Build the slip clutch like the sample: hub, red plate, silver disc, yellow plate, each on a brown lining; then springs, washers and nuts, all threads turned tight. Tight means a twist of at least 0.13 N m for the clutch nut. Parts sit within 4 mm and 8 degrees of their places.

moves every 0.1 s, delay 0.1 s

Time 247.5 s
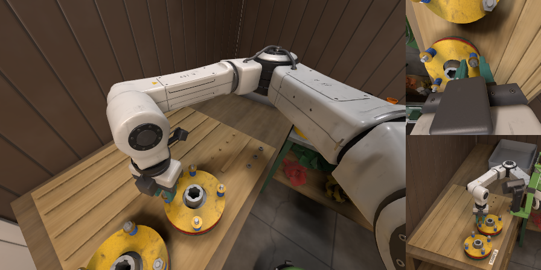C544 R478590292500600500404500530028e544533343

R540497523500462500500
R547507527500456500500
R548512526500454500500e568509491
R547516526500454500500e568510486
R546517527500454500500e565509480
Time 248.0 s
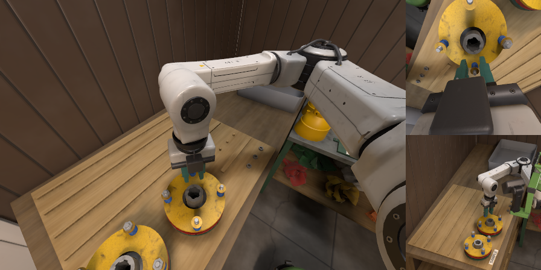C544 R499591305499600500409499460028e577535340

R545517526501455500500
R544518525501456500500
R544519524500456500500
R543518525500456500500e547493470
R543518525501456500500e541480472
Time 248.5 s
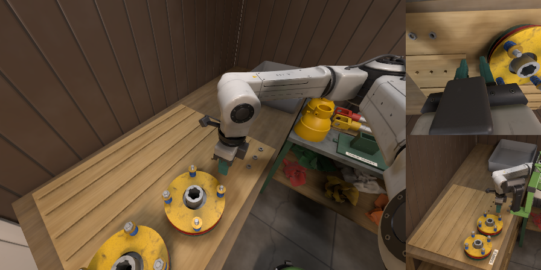C544 R523605319499600499471499404028e606538323

R543519525501457500500e535480473
R539517522500461500500e529491475
R533514518500466500500e522497479
R521510511500477500500e513500487
R509504505e505500495
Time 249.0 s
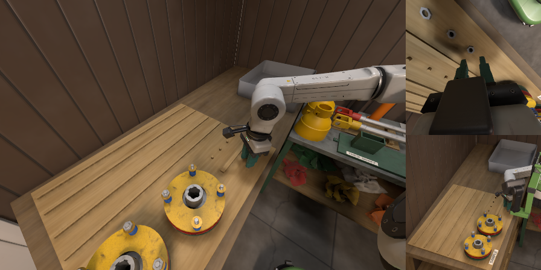C544 R543610330499600500535500406028e621530314

Re500500501
hold
hold
R500507500
R500516499
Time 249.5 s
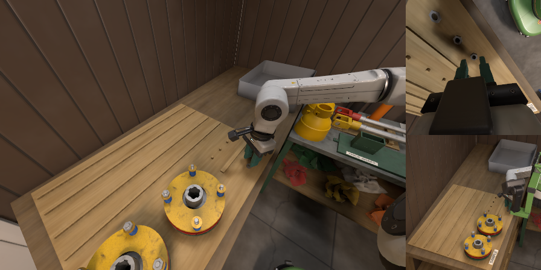C544 R543612330500600500537500407028e621530314

R500520499
R500516499
R500510500e499509501
Re500505500
hold
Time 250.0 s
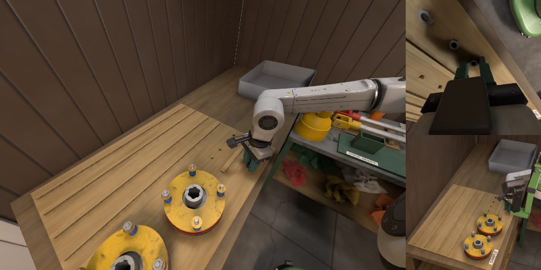C544 R543619330500600500537500407028e621535314

R500499500500500500472
hold
hold
hold
hold
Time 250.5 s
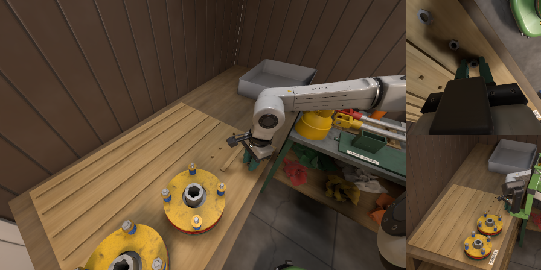C544 R544617331500600500536500407017e621534314

hold
hold
hold
R498488498501487500500
R495475495501474500500
R490470489500462500500
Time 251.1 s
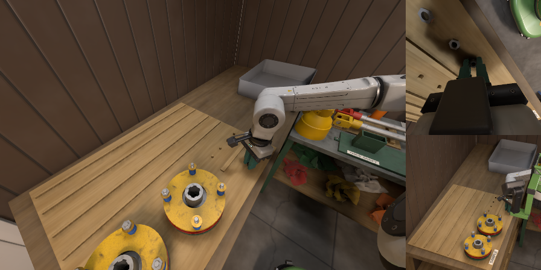C544 R543612330500600501552501415016e621530315

R485473484499455499500e490479510
R481475481500451500500e487483511
R479477479500450500500e485484513
R479479478500450500500e483485514
R479480477500450500500e479487515
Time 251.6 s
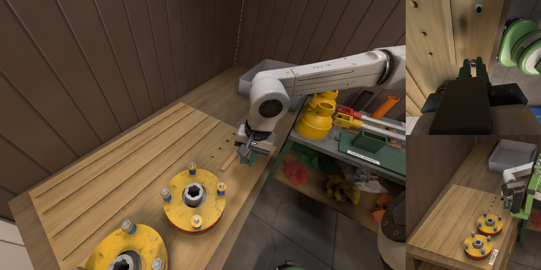C544 R533599320500600500599500485016e613520321

R478481477500450500500
R477482477499450500500
R477483477500450500500
R477483476500450500500
R477484475500450500500
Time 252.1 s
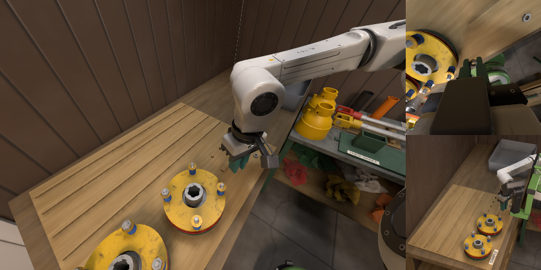C544 R523591309500600500578500563016e599514330

R477486476500451500500
R478489477500454500500
R481492481500461500500
R489496488500476500500
hold
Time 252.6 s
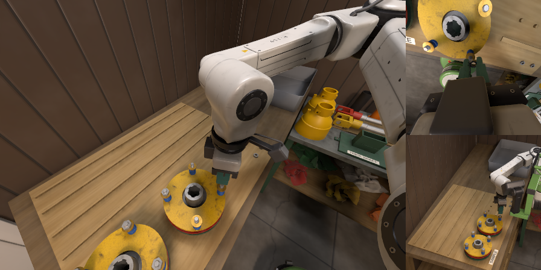C544 R512585298500600500509500600016e583513337

hold
hold
hold
R503507500500496500500
R506514500500493500500
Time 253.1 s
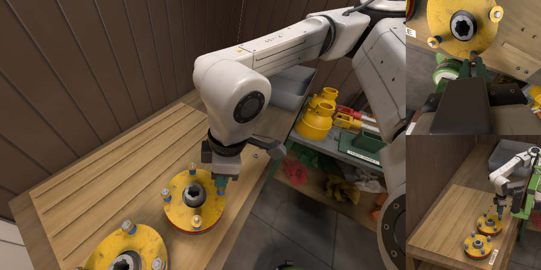C544 R512586297500600500504500600016e583513337

R505513500499494500500
R502508499
R501506500500500500500
R500506500
hold
